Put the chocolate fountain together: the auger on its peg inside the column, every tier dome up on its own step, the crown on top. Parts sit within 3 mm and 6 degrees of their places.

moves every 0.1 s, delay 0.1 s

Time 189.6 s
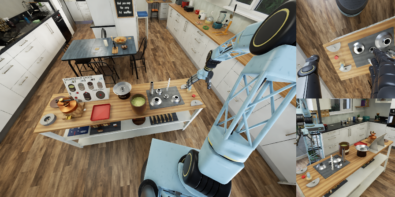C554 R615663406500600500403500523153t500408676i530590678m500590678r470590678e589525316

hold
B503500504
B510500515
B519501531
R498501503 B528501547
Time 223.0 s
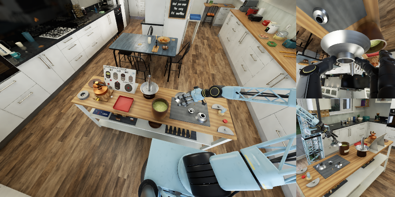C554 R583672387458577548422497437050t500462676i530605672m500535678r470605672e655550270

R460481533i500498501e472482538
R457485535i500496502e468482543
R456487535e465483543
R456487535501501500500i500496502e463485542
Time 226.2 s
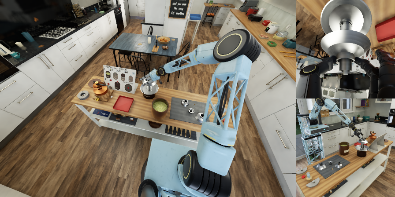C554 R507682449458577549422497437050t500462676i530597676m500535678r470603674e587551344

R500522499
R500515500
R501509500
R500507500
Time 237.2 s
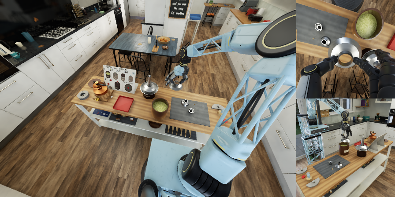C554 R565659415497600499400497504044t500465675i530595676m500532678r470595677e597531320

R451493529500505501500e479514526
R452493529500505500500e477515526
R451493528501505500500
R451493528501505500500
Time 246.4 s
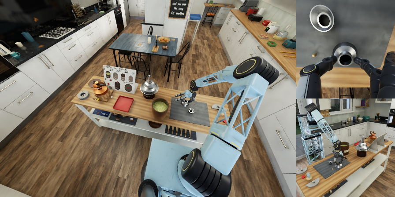C554 R612736414496600501403496523049t500462676i530621660m500534678r470623658e625576342

Rt500505500m500495500
Rt500505500m500495500
Rt500504499i500503497m500494499r500501499
Rt500510497i500500499m500483495r500498502
Rt500517494i500496503m500473490r500494505
Rt500519494i500494505m500471489r500491507
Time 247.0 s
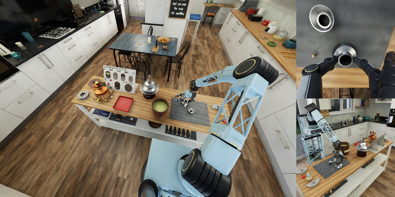C554 R612736414496600501403496523041t500467676i530620661m500531678r470623659e625576342

Rt500520494i500494504m500470489r500491507
R500495500i500496503r500492506
R500488500i500496502r500492505
R500475500i500495503r500492505
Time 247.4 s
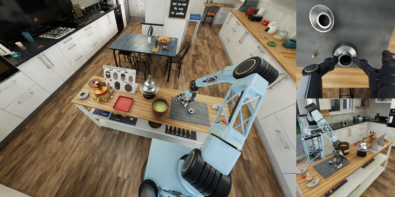C554 R612735414496600501403496523039t500468675i530611668m500530678r470613666e625576342

R500459500r500493504
R500447501i500494504r500492504
R500442500
R500441500i500495503r500494503e497467476
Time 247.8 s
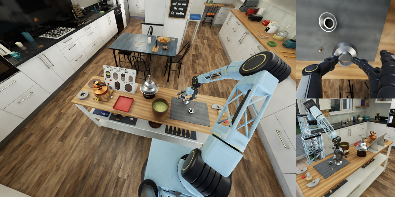C554 R612721414496600501403496523039t500468675i530606671m500530678r470604672e624566336

R500440500i500499500r500494503e496468475
R499440500e495469476
R499440500i500499500r500496502e493470477
R495443502i500497501e491473480
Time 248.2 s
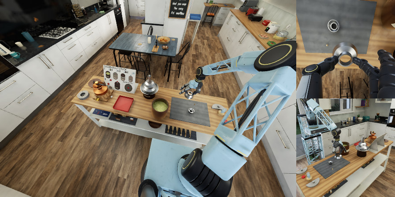C554 R612696415496600501403496523039t500468675i530602673m500530678r470597676e622551326

R489447504i500496502e488477484
R477454508i500496502e484481491
R466462512i500496502e480486499
R455472516e477491507
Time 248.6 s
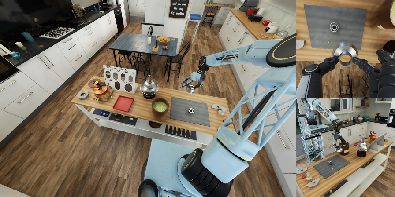C554 R607675416496600501403496523039t500468675i530598675m500530678r470595676e617541319

R449481517e476496514
R445488518e475499517
R444489519e474501518
R444489519e474503518
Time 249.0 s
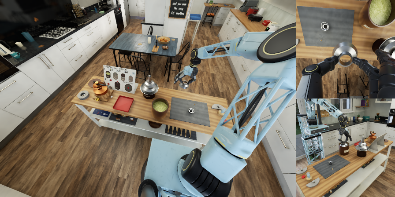C554 R588666423496600501403496523039t500468675i530596676m500530678r470595676e608539323

R445489518e474504518
R445489518e474504518
R445489518e474506519
R445490518e473507519
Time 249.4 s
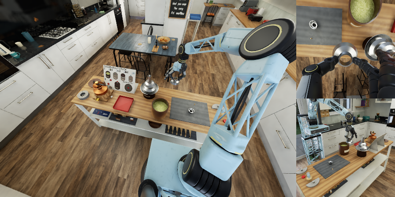C554 R565661430496600501403496523039t500468675i530596676m500530678r470595676e597540331

R445490519e472509519
R445489519e471509519
R444489518e470511519
R444491518e469513520
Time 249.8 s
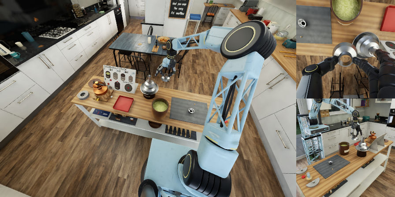C554 R543657438496600500403496523039t500468675i530596676m500530678r470595676e585543338

R444493518e468515520
R446496518e467518521
R448500518e466520520
R456502515e471519518
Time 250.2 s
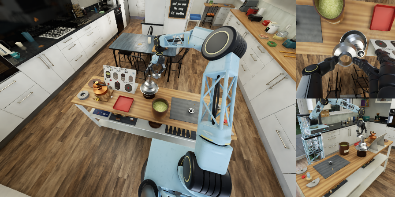C554 R520654446496600500403496523039t500468675i530596676m500530678r470595676e572549347

R468503511
R483502505
hold
hold
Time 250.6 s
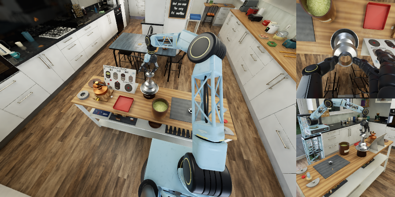C554 R506655450496600500403496523039t500468675i530596676m500530678r470595676e563556352

hold
R500499500
R500500500
R500505500
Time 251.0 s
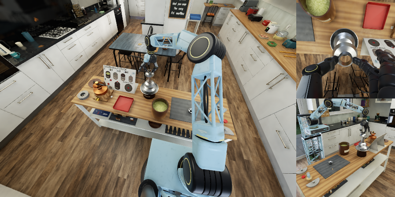C554 R506655451496600501403496523039t500468675i530596676m500530678r470595676e563556352

R501511500
R501520500
R500526500500500501500
R500524499
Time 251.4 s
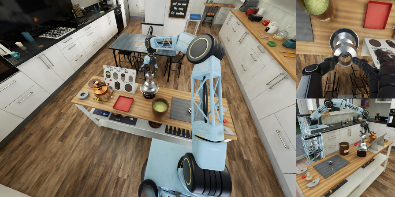C554 R506661451496600501403496523039t500468675i530596676m500530678r470595676e563557353

R500518499
R500511500
R500508500
R500505500
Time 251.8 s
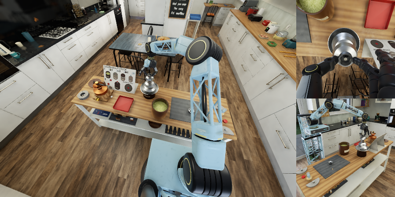C554 R506668451495600501403495523039t500468675i530596676m500530678r470595676e563560355

hold
hold
hold
hold
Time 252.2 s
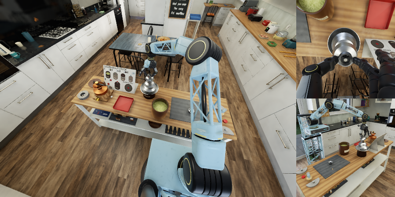C554 R506669451495600501403495523039t500468675i530596676m500530678r470595676e563560355

R501507500
R501515500
R500521500
R500519500
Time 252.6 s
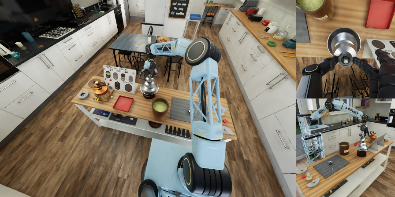C554 R506673451495600501403495523039t500468675i530596676m500530678r470595676e563562356

R500513499
R500507499
R500503500
hold
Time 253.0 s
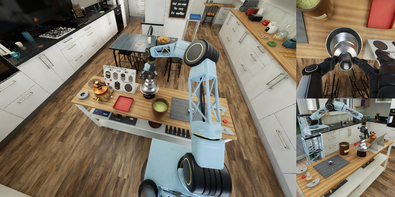C554 R506678450495600501403495523039t500468675i530596676m500530678r470595676e563564357

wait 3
R501500500t500514496i500499500m500477493
R501501500t500505499m500492498
Rt500499500i500501500m500500501
Ri500501500m500501500
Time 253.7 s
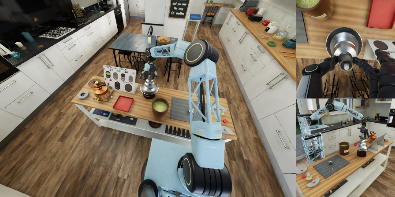C554 R506679451495600501403495523041t500467676i530595676m500531678r470595676e563564358

Rt500499500
Rt500499500m500500499
Rt500497500m500502500
R500499498t500493500i500509495m500507500r500510495
R498497493t500489500i500516491m500511500r500517491
R497493487t500488500i500517490m500512500r500519489
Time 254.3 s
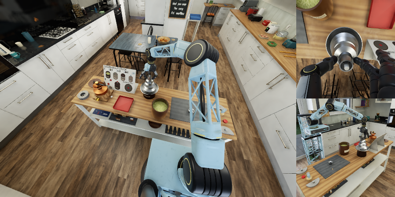C554 R506678450495600501403495523050t500462676i530600674m500536678r470599674e563564357

R499489476t500489500i500516489m500510500r500516489
R504487467i500513490r500512491e512472481
R516491462i500511491r500510492e519469477
R529496462r500507494e524471476
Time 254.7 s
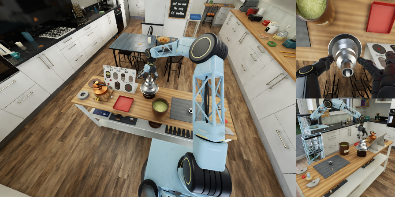C554 R507674440495600501403495523073t500451676i530619662m500547678r470619662e565556352

R540502464m500501500e527474476
R544505466e529478477
R546507467i500501499e528481478
R546508468e527483478
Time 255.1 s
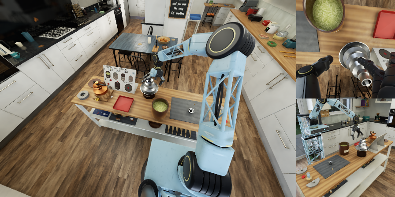C554 R522675425495600502403495523074t500450676i530624658m500548678r470624657e576545342

R547508469e526484478
R547507469e525485478
R547507469499500499500e524486478
R547508469
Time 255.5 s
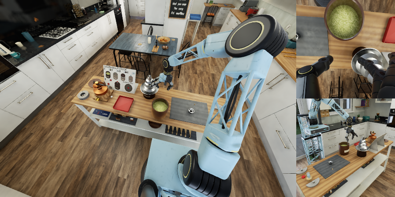C554 R541679413495600501403495523075t500450676i530625657m500548678r470624657e586538333

R547510470
R548512472
R548516476
R548520479
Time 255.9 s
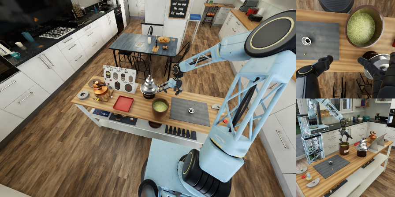C554 R560683401496600501403495523075t500450676i530625657m500548678r470624657e595534324

R548523484
R548526486
R548528488
R547529489
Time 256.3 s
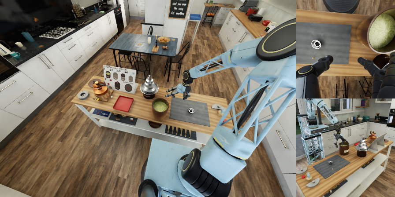C554 R580693394495600501403495523075t500450676i530625657m500548678r470624657e605536321

R547529490e527517500
R547529490e527518499
R547529490e527518499
R546529490e526519499
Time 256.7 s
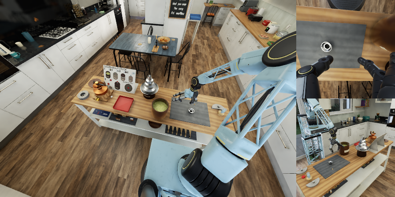C554 R599704390495600500403495523075t500450676i530625657m500548678r470624657e616542321

R545532490e525521502
R541536491e524524504
R532540493e519527509
R523541495e514528513
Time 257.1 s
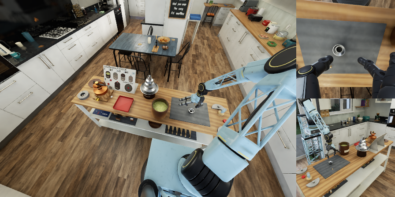C554 R616718386495600500403495523075t500450676i530625657m500548678r470624657e627551321

R512533497e507522513
R505521499e502514511
R501510500e498506507
Re498501503
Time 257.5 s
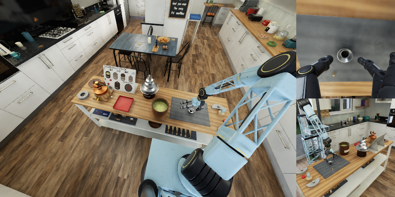C554 R621730385495600500403495523075t500450676i530625657m500548678r470624657e632561325

R499500500
hold
hold
R500504500t500504500m500497500
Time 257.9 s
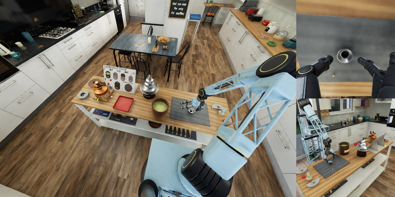C554 R621731385496600501403496523075t500450676i530625657m500548678r470624657e632561326

R500510500t500505500m500495500
R500519500t500505500
R500524500t500505500m500495500
R500522500500500499500t500505500m500495500
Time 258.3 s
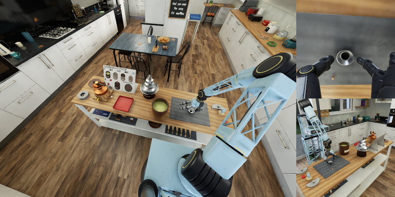C554 R621736385496600500403496523067t500454676i530625657m500544678r470624657e632564328

R500514500t500505500m500495500
R499506500t500505500m500495500
Rt500505500m500495500
R501500500t500505500m500495500
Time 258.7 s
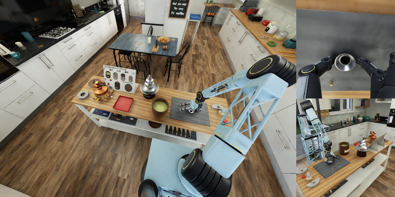C554 R621741385496600500403496523056t500459676i530625657m500538678r470624657e631568332

Rt500505500m500495500
Rt500505500m500495500
Rt500505500m500495500
Rt500505500m500495500
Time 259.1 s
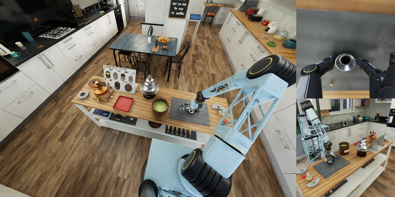C554 R621741385496600501403496523045t500464676i530625657m500532678r470624657e631568333

Rt500501500m500495500
Rt500504499i500498502m500492498r500499501
Rt500510497i500493506m500484495r500493506
Rt500515496m500478492
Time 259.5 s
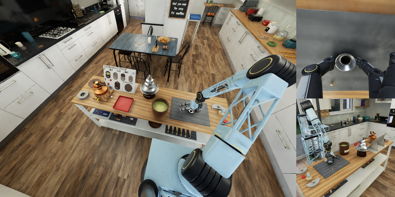C554 R621741385496600501403496523041t500466676i530624658m500530678r470624658e631568332

R500499500i500492506r500492506
R499492500t500515496i500492506m500478493r500492506
R497484501i500492506r500492506
R487472507t500514496i500492505r500492505
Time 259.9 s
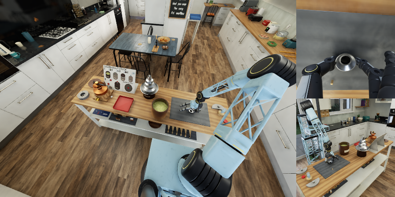C554 R620739385496600501403496523038t500468675i530614665m500529678r470614665e631568332

R476464513i500492505r500492505e489477492
R466460520i500492505r500492505
R462461521i500492505r500492505
R459462523i500492505r500492504
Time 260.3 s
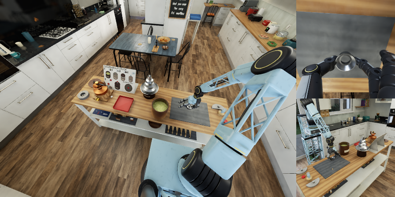C554 R611725391497600501403497523038t500468675i530605671m500529678r470605672e626559329

R459463523
R459463523
R459464523i500499500r500496502
R459464524
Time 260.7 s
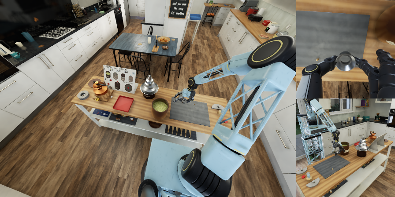C554 R594710400497600501403497523038t500468675i530598675m500529678r470598675e616551330

R459464523
R460463523i500498501
R459463523
R459464523
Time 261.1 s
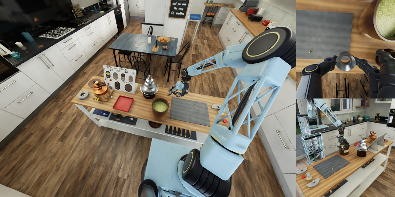C554 R578695410497600501403497523038t500468675i530597675m500529678r470595677e606545331

R459464523
R459464523
R460463524e482497505
R459463524
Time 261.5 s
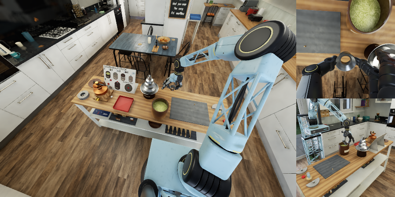C554 R561680419497600501403497523038t500468675i530596676m500529678r470595677e597541332

R460465523
R458466523
R456470524
R454476526
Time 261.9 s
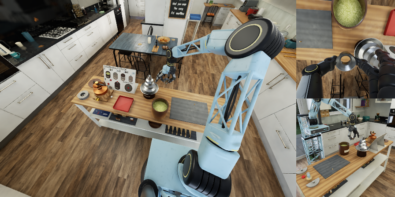C554 R544666429497600500403497523038t500468675i530596676m500529678r470595677e588541335

R452482528
R449490529
R449497529
R450502528
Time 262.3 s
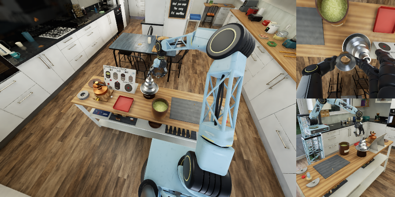C554 R524660440497600500403497523038t500468675i530596676m500529678r470595677e577546343

R454503526e472527523
R465503519
R478502513
R490500506
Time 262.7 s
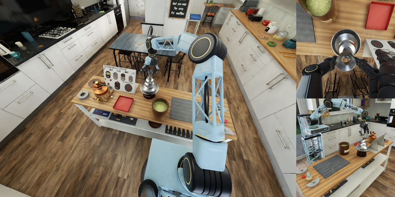C554 R508661449497600500403497523038t500468675i530596676m500529678r470595677e565556352

hold
hold
hold
hold
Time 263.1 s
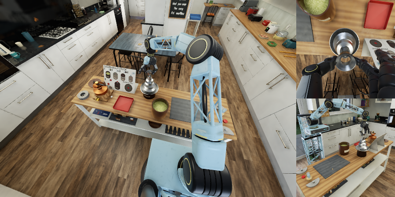C554 R506661451497600500403497523038t500468675i530596676m500529678r470595677e563558354

R500505499501500501500
R501510499501500502500
R501513500501500502500
R501513500
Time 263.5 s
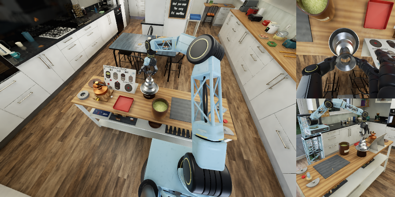C554 R506663450495600501403495523038t500468675i530596676m500529678r470595677e564558354

R500514500
R500513500
R500510500
R500507500
